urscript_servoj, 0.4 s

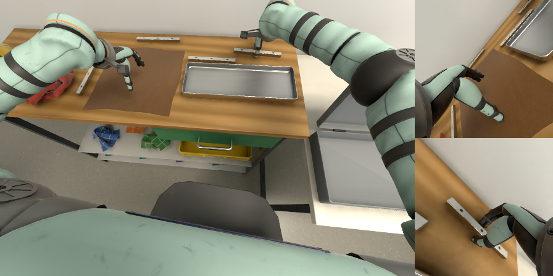R joints 88 25 -76 48 75 -64 69, 711 -71 862, 0 0 -100, 100 0 0, 30, tips 13 18 104, 17 61 106, 4 61 105. L joints 31 74 -17 127 80 -93 79, 472 304 930, 0 0 -100, -100 0 0, 81, tips 13 10 103, 18 -89 104, 3 -89 105. Torso joints 213. Base. Head 10 58. Camera 142 13 1310, 38 9 -92, 17 -99 -3
servoj([1.5353, 0.4278, -1.3320, 0.8325, 1.3077, -1.1104, 1.2090]) # right
rq_move(161) # right
set_thumb([0.013, 0.018, 0.104]) # right
set_index([0.017, 0.061, 0.106]) # right
set_middle([0.004, 0.061, 0.105]) # right
servoj([0.5471, 1.2966, -0.3032, 2.2229, 1.4029, -1.6167, 1.3742]) # left
rq_move(0) # left
set_thumb([0.013, 0.010, 0.103]) # left
set_index([0.018, -0.089, 0.104]) # left
set_middle([0.003, -0.089, 0.105]) # left
set_torso([0.213])
set_base([0.000, 0.000, 0.0000])
set_head([0.1694, 1.0114])

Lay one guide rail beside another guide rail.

servoj([1.5344, 0.4269, -1.3322, 0.8305, 1.3065, -1.1084, 1.2079]) # right
rq_move(189) # right
set_thumb([0.013, 0.022, 0.104]) # right
set_index([0.018, 0.056, 0.105]) # right
set_middle([0.004, 0.056, 0.105]) # right
